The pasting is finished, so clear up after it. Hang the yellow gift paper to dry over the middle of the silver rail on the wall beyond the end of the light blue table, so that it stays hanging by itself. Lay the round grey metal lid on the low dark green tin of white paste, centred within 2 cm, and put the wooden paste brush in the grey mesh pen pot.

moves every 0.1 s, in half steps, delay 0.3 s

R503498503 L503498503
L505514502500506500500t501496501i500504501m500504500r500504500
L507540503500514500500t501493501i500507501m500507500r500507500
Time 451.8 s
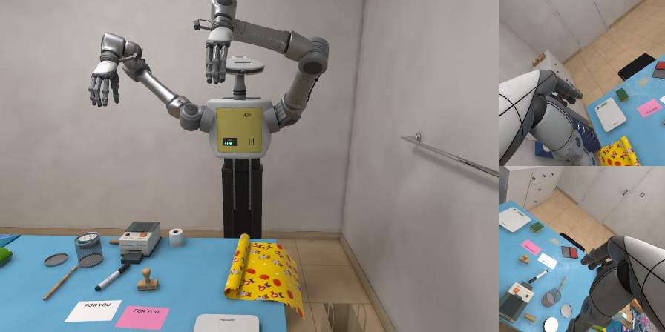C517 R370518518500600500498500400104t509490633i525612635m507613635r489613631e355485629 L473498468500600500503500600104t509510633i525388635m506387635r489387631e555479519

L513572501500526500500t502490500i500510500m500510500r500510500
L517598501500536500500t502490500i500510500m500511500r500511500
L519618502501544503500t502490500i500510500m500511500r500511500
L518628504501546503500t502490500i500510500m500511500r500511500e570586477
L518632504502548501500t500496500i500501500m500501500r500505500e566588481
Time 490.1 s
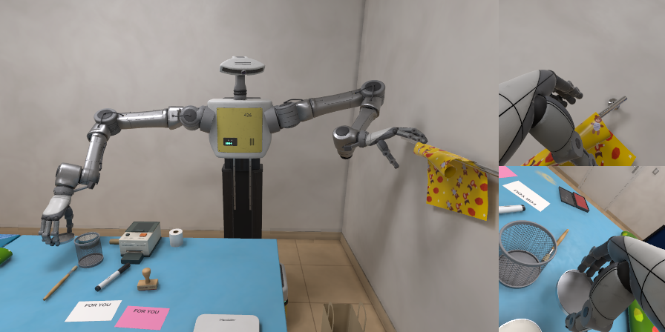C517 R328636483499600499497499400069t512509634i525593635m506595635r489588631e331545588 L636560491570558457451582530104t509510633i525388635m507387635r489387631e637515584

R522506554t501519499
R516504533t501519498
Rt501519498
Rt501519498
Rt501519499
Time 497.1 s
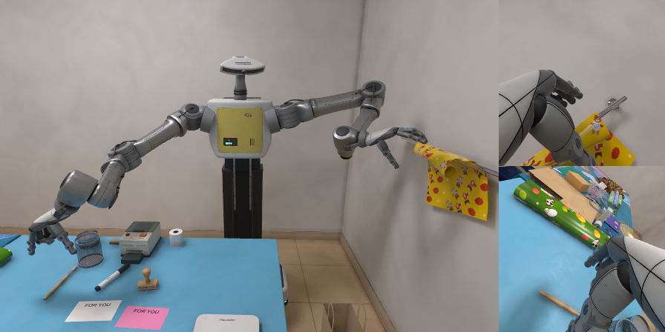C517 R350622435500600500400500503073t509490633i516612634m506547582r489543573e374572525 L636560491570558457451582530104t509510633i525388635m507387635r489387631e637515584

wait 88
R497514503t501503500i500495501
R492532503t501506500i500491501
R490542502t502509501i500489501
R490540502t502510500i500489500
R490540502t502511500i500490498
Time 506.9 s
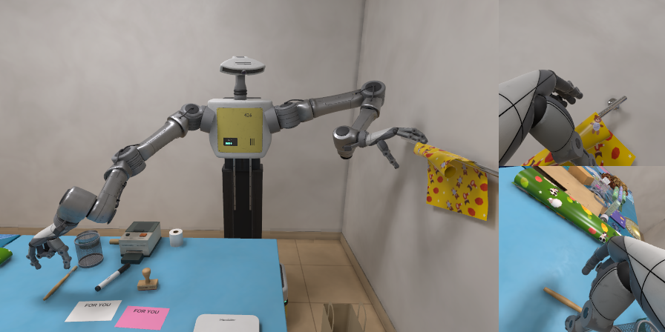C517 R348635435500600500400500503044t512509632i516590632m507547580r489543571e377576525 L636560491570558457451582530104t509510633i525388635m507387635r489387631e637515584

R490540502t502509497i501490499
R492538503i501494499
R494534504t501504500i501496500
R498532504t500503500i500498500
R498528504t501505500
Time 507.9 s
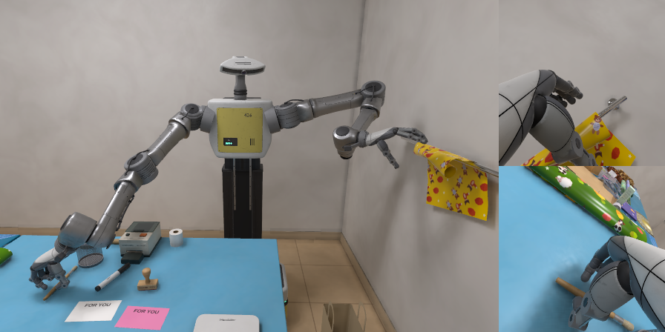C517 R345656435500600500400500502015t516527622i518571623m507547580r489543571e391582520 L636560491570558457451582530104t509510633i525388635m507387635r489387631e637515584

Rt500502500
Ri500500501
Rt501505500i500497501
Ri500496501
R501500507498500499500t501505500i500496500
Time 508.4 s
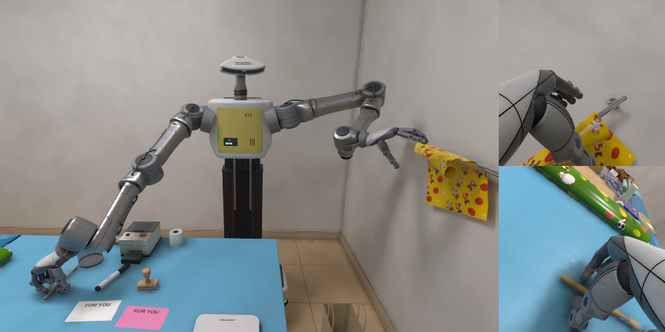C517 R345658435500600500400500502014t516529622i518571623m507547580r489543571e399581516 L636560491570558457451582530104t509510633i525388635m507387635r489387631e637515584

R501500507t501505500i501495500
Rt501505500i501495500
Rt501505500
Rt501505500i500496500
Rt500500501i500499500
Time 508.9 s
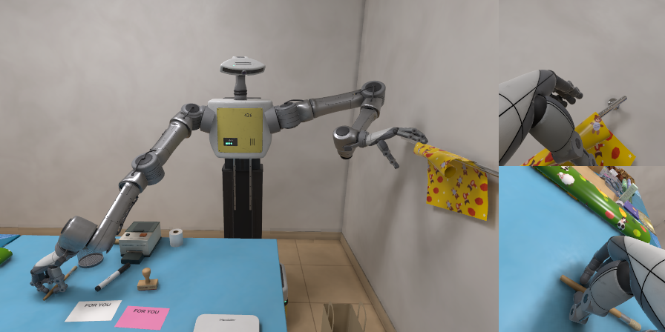C517 R344658435500600500400500502006t517535622i518567623m507547580r489543571e399581516 L636560491570558457451582530104t509510633i525388635m507387635r489387631e637515584

Rt500502499i500498499
Rt500505498i500495498m500500497r500500497
Rt501507497i501493497
Rt500507497m500500496r500500497
Rt500507498m500500497r500500497
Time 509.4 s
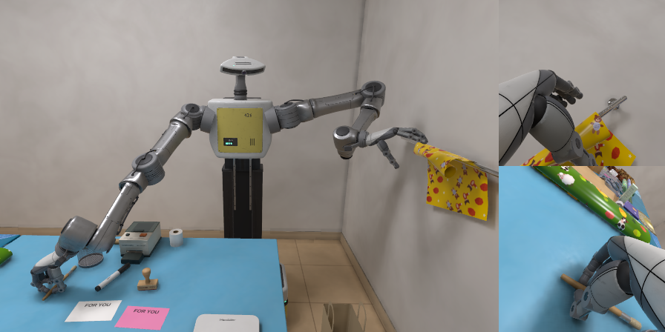C517 R344658435500600500400500502000t518539622i519564623m507547580r489543571e399581516 L636560491570558457451582530104t509510633i525388635m507387635r489387631e637515584

Rt500507498i501494498m500500497r500500497
Rt500507498m500500497r500500497
Rt500507498m500500497r500501497
R501496507e494502504
R505490504t500507498m500500497r500501497e496504505
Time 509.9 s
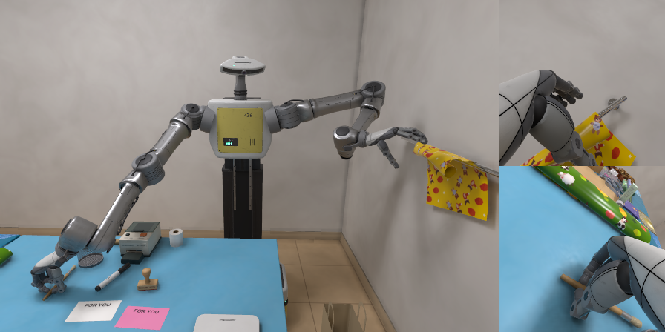C517 R344658435500600500400500502000t518540622i519563623m507547574r489543566e399581516 L636560491570558457451582530104t509510633i525388635m507387635r489387631e637515584

R501486507t500507497m500500497r500501497e495510506
R500480509t500507497i501493497e483516514
R500468509494500499500t500506497m500501498r500501498e448534538
R499444508487500501500t500506498r500502499e431542556
R492424512478500501500t500506498e426542561
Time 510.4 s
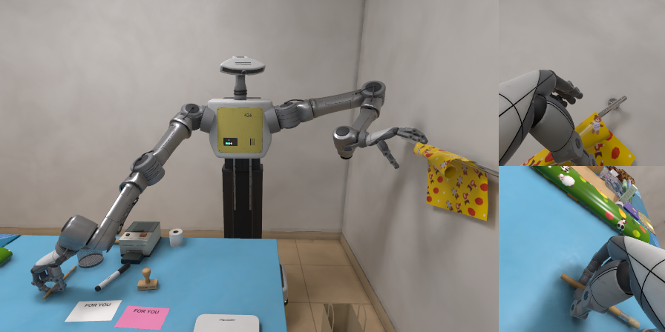C517 R345656435500600500400500502000t518540622i519563623m507547570r489545561e398582517 L636560490570558457451582530104t509510633i525388635m507387635r489387631e637515584

R495410511474500499500t500507497m500501499
R498406510472500498500t500507497
R499404506471500500500t500507497
R501406507471500500500t500507498
R503406512471500500500t500507498e463504534
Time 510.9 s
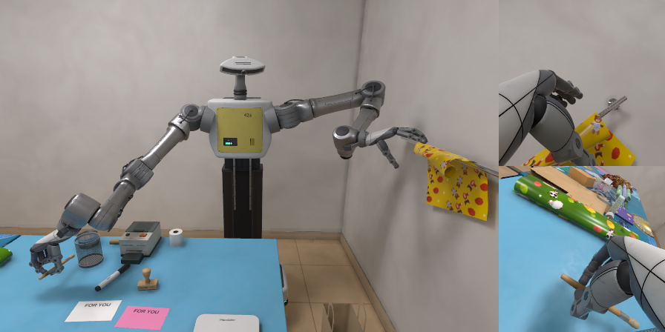C517 R345641436499599486400500502000t518540622i519562623m507548568r489547560e381592531 L636560491570558457451582530104t509510633i525388635m507387635r489387631e637515584

R508408526470500499500t500507498e461508544
R514412542468498499500t500507497
R521424560466500498500t500507497
R527434576463500499500t500507497
R529452581456500500500t499507498
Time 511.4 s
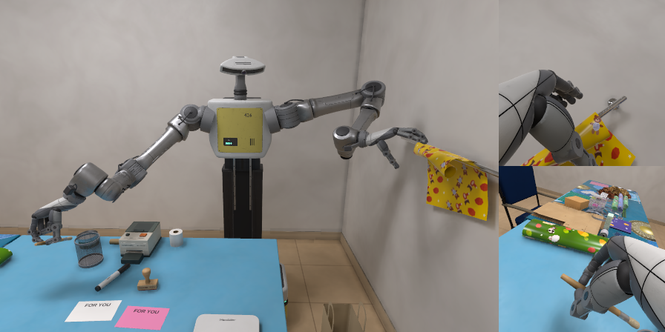C517 R346614438498591457400499502000t518540622i519563623m507549568r489547560e370595543 L636560490570558457451582530104t509510633i525388635m507387635r489387631e637515584

R525470575450500499500t499507498e491558603
R519490566447500500500t499507498e501558606
R511500553447500500500t499507497
R510506542456498500500t499507497
R507506527467498500500t499507497
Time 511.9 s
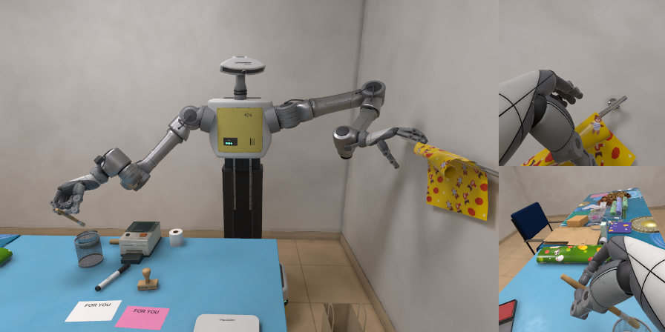C517 R352601454498571430400500503000t518540622i519563623m507549568r489547560e365607565 L636560491570558457451582530104t509510633i525388635m506387635r489387631e637515584

R506506516478500499500t499507498
R503504508489500500500t499507498
Rt499507498
Rt499507497
Rt499507497
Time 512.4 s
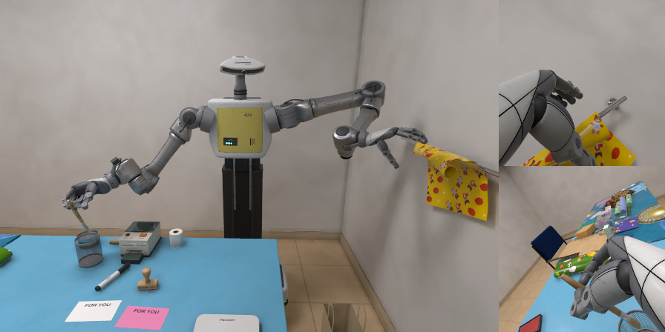C517 R354600463497543410400500503000t518540622i519563623m507549568r489547560e369618584 L636560491570558457451582530104t509510633i525388635m507387635r489387631e637515584

Rt499507497
Rt499507498
R500500500t499507498
Rt499507498
Rt499507497
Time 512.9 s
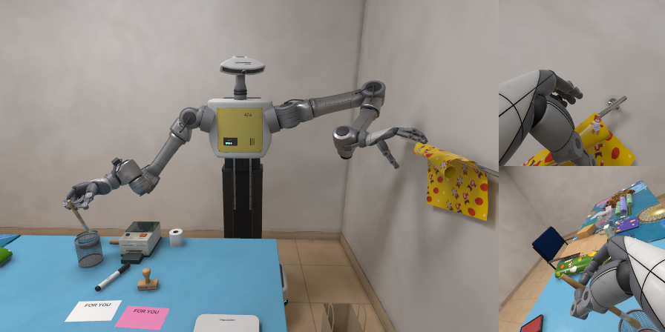C517 R354600463497542409400500503000t518540622i519563623m507549568r489547560e370619585 L636560491570558457451582530104t509510633i525388635m507387635r489387631e637515584

Rt499507497
Rt499507497
R498502504t499507498
R498522505t499507498e500504511
R498544510t499507498e505510522
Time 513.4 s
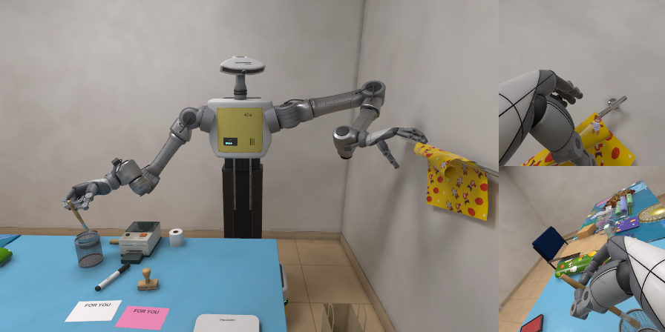C517 R354600463497542409400500503000t518540622i519563623m507549568r489547560e370619585 L636560491570558457451582530104t509510633i525388635m507387635r489387631e637515584

R496562514t499507497e515516531
R498570514t499507497e520520533
R500574515t499507497e521520531
R498574514t499507498e522518530
R499560513t499506498e518514523
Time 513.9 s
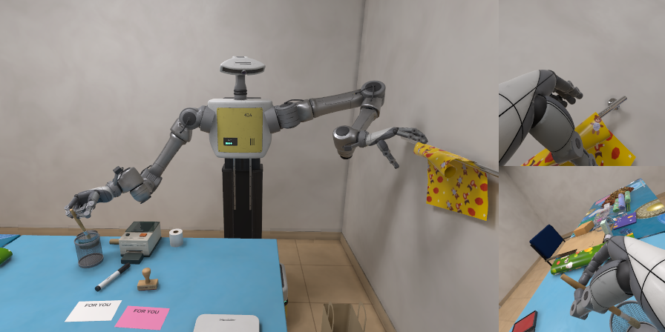C517 R354610464497542409400500503000t518540622i519563623m507549568r489547560e371620589 L636560491570558457451582530104t509510633i525388635m507387635r489387631e637515584

R498544510t499505498i501495498
R497522507t500502499i501498499
R498508504t500500499i500501500
Rt500499500
hold
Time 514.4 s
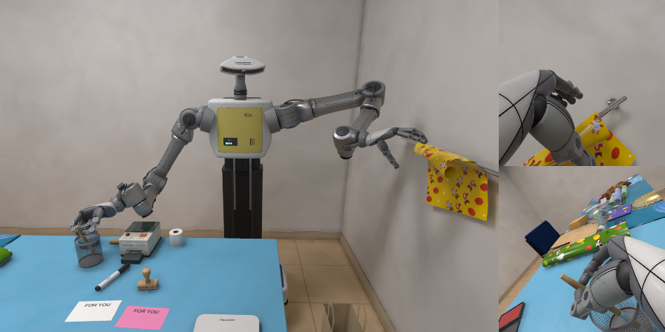C517 R354625467497542409400500503000t518540622i519563623m507549568r489547560e376625596 L636560491570558457451582530104t509510633i525388635m507387635r489387631e637515584

Rt500499500i500501500
Rt499497500i499503500
Rt499493500i499507500m500499505r500498504
Rt499491500i499508500m500498508r500499505
Rm500499509r500499506
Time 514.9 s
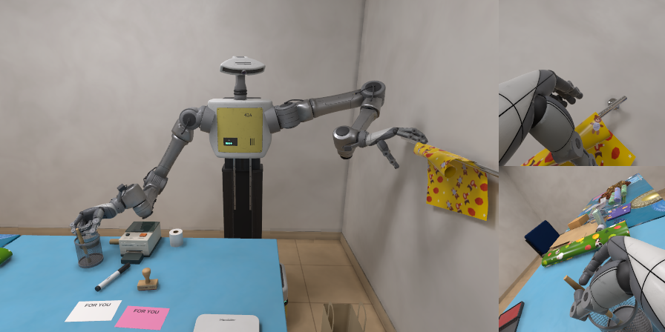C517 R354626467497542409400500503002t518538622i519564623m507549568r489547560e376625597 L636560491570558457451582530104t509510633i525388635m506387635r489387631e637515584

Rm500500507r500499506
Rr500499505
Rm500500503r500498504
hold
hold
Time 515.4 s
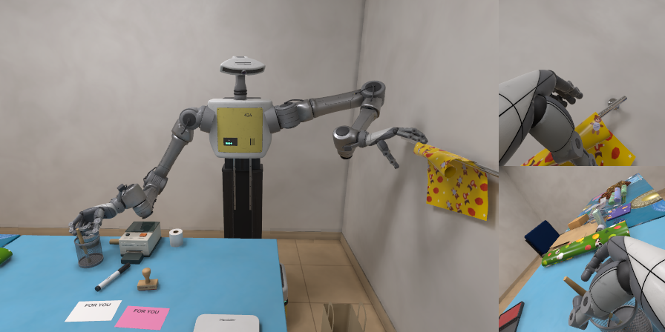C517 R354626467497542409400500503015t516529622i518573623m507547578r489545568e376625597 L636560491570558457451582530104t509510633i525388635m507387635r489387631e637515584

R499486522t499496500i499503500r500500501
R499470541t500498500i500502500
R499456555t499495500i499505500e482490540
R500448557t499493500i499507500e477486542
R500430557t498490503i499509503e473482536
R500416553t497489506i499510506e469478525
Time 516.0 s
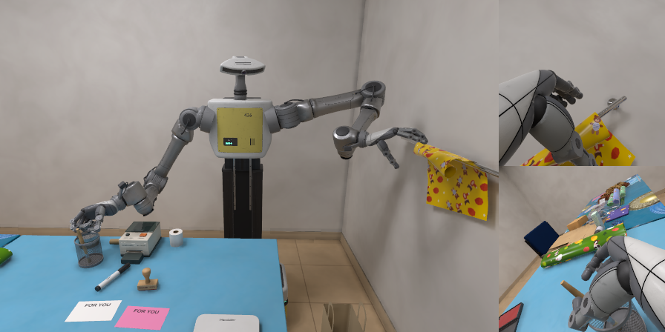C517 R354623471497542409400500503018t516527622i517575623m507547580r489543571e376625600 L636560490570558457451582530104t509510633i525388635m507387635r489387631e637515584

R500412548t497486509i500507508e467476516
R499418541t497489509i500507508e470476508
R499436532t498491506i500510506e477480503
R499454522t498491502i500513503
R500478511t498492500i500513501
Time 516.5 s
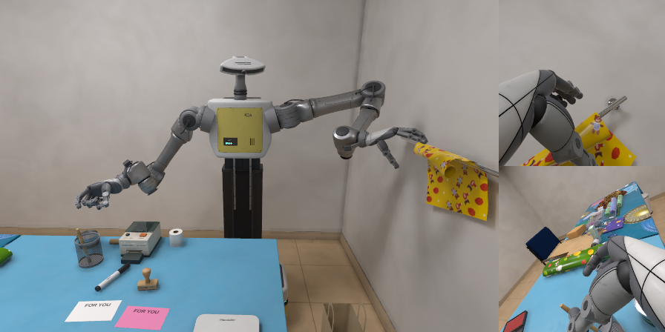C517 R354605485497542409400500503038t513513628i516588630m507547580r489544571e368620609 L636560491570558457451582530104t509510633i525388635m507387635r489387631e637515584

Rt498489500
R499498502t498489499i500510499
hold
hold
hold
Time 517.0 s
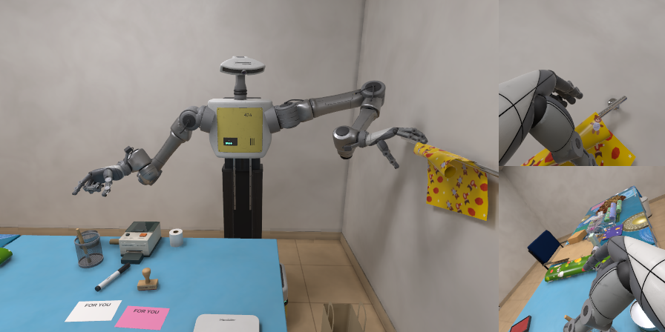C517 R354596490497542409400500503062t510498634i516605635m507547580r489544571e365617609 L636560491570558457451582530104t509510633i525388635m507387635r489387631e637515584

hold
hold
hold
hold
hold
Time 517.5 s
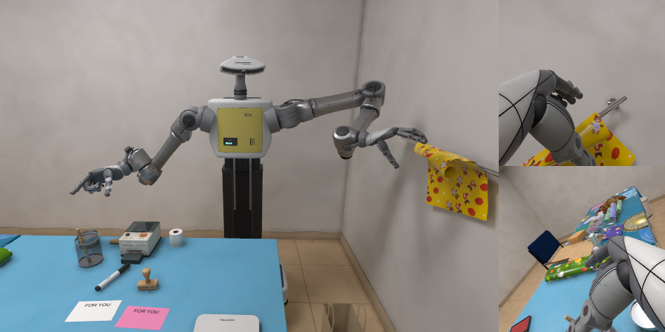C517 R354596490497542409400500503073t509490633i516612634m507547580r489544571e365617609 L636560491570558457451582530104t509510633i525388635m507387635r489387631e637515584

hold
hold
hold
hold
hold
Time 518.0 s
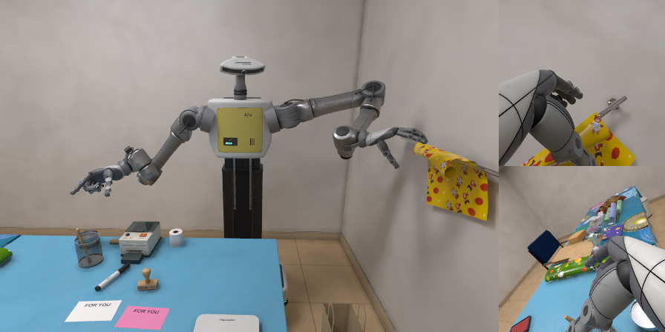C517 R354596490497542409400500503073t509490633i516612634m507547580r489544571e365617609 L636560491570558457451582530104t509510633i525388635m507387635r489387631e637515584

done
